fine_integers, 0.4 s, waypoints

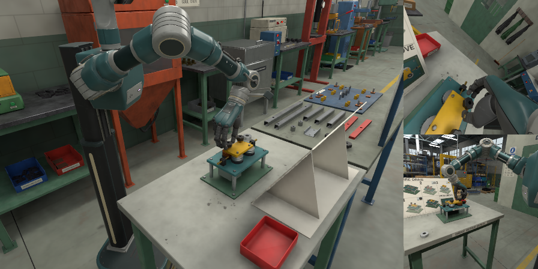R 506 -116 142, -1 0 -100, -52 -86 0, 36, tips 15 21 124, 24 72 125, 6 72 125, -10 40 66, -22 39 59. Base. Camera 584 -860 566, -20 86 -46, 98 21 -3
50557,-11559,14246,30251,-8453,-227,3585,1491,2121,12434,2381,7197,12528,645,7215,12547,-970,4015,6614,-2168,3913,5909,0,0,0

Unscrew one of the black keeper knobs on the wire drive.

50679,-11630,14375,30034,-9307,-170,3606,1512,2145,12437,2380,7201,12525,644,7274,12543,-972,4021,6598,-2152,3913,5912,-5,3,1
